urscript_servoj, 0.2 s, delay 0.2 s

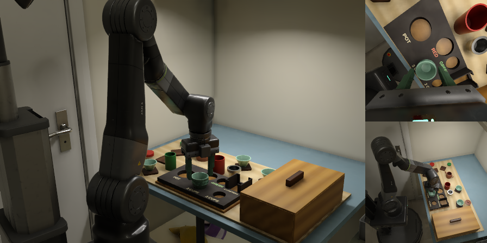R joints -24 20 111 3 47 -52, 397 86 79, 1 5 -100, 96 -28 0, 63. Torso joints 397. Base. Camera -339 -805 641, 57 76 -32, 79 -61 -3
servoj([-0.4130, 0.3457, 1.9402, 0.0544, 0.8239, -0.9082])
rq_move(110)
set_torso([0.397])
set_base([0.000, 0.000, 0.0000])

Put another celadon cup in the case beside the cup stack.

servoj([-0.5793, 0.2967, 1.8767, 0.0327, 0.9338, -0.7249])
rq_move(89)
set_base([0.000, 0.000, -0.0003])
